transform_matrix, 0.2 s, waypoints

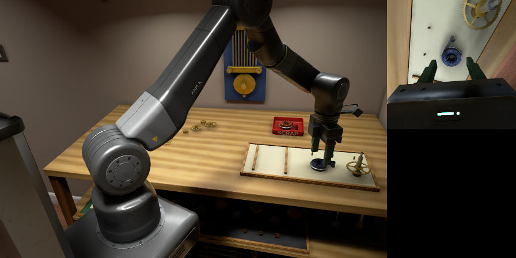R 590 -305 60, 0 0 -100, -74 -67 0, 65. Base. Camera -240 -450 592, 70 54 -47, 58 -81 -8
matrix: 0.667 -0.745 0.000 0.590 -0.745 -0.667 0.002 -0.305 -0.001 -0.001 -1.000 0.060; gripper: 0.065
base: 0.000 0.000 0.000

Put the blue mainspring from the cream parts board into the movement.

matrix: 0.680 -0.733 -0.001 0.589 -0.733 -0.680 0.003 -0.305 -0.003 -0.001 -1.000 0.046
